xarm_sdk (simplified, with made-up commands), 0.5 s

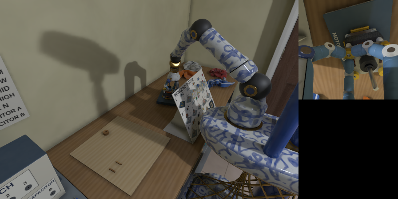R 539 -225 98, 0 0 -100, 91 -41 0, 14, tips 0 -13 132, 15 6 133, -13 9 132. Base. Camera 65 734 681, 49 -69 -53, -82 -58 0
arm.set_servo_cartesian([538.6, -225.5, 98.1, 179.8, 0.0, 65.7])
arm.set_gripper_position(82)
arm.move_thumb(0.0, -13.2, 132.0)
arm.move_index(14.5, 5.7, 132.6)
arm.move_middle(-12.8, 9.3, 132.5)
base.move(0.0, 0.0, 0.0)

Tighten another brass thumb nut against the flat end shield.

arm.set_servo_cartesian([538.7, -225.5, 97.9, 179.9, 0.3, 60.6])
arm.set_gripper_position(0)
arm.move_thumb(0.0, 4.7, 117.0)
arm.move_index(-14.4, -4.4, 107.6)
arm.move_middle(11.3, -7.7, 107.5)
